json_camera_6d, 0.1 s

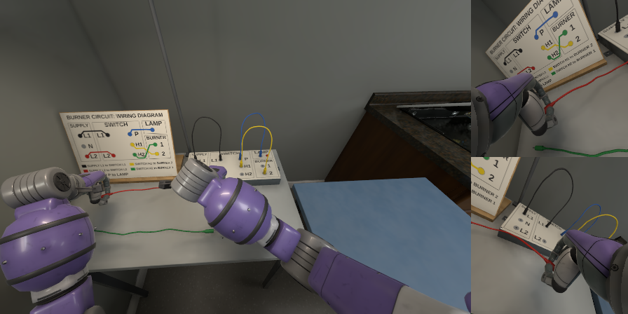R -69 113 543, 5 72 69, 19 -69 70, 0, tips 20 35 106, 19 56 107, 6 45 63, -10 43 55. L -415 129 527, -7 72 69, 32 67 -67, 0, tips 20 -35 106, 19 -56 107, 6 -45 62, -10 -43 56. Base. Head -3 44. Camera 570, 0 -72 -69
{"right": {"position": [-0.069, 0.113, 0.543], "rotation": [-0.980, -0.096, 0.175, 0.193, -0.689, 0.699], "gripper": 0.000, "thumb": [0.020, 0.035, 0.106], "index": [0.019, 0.056, 0.107], "middle": [0.006, 0.045, 0.063], "ring": [-0.010, 0.043, 0.055]}, "left": {"position": [-0.415, 0.129, 0.527], "rotation": [0.946, -0.170, 0.277, 0.317, 0.669, -0.672], "gripper": 0.000, "thumb": [0.020, -0.035, 0.106], "index": [0.019, -0.056, 0.107], "middle": [0.006, -0.045, 0.062], "ring": [-0.010, -0.043, 0.056]}, "base": [0.000, 0.000, 0.000], "head": [-0.052, 0.767]}

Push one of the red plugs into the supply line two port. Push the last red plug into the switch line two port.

{"right": {"position": [-0.069, 0.098, 0.538], "rotation": [-0.968, -0.229, 0.106, 0.237, -0.685, 0.689], "gripper": 0.000, "thumb": [0.020, 0.042, 0.103], "index": [0.020, 0.050, 0.104], "middle": [0.006, 0.045, 0.063], "ring": [-0.010, 0.043, 0.055]}, "left": {"position": [-0.372, 0.110, 0.524], "rotation": [0.933, -0.300, 0.198, 0.353, 0.662, -0.661], "gripper": 0.000, "thumb": [0.021, -0.047, 0.100], "index": [0.021, -0.046, 0.101], "middle": [0.006, -0.045, 0.063], "ring": [-0.010, -0.043, 0.056]}, "base": [0.000, 0.000, 0.000], "head": [-0.051, 0.766]}
